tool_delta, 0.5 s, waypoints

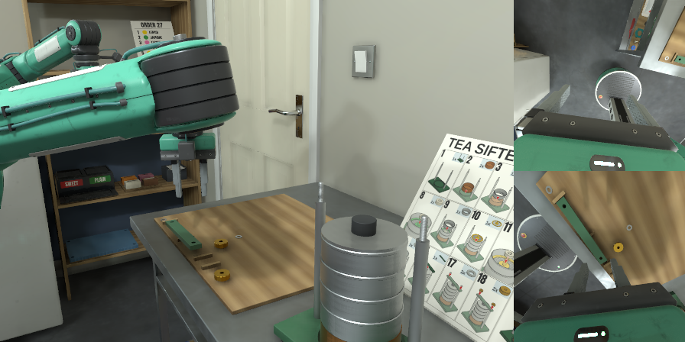R -145 280 884, 1 100 0, 100 -1 5, 43. L -475 144 1246, 0 100 0, 51 0 -86, 110. Base. Camera 419, -1 26 97, 100 2 0

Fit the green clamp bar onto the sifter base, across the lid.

R548466544500500453500 L500499500500500500500 B500500500
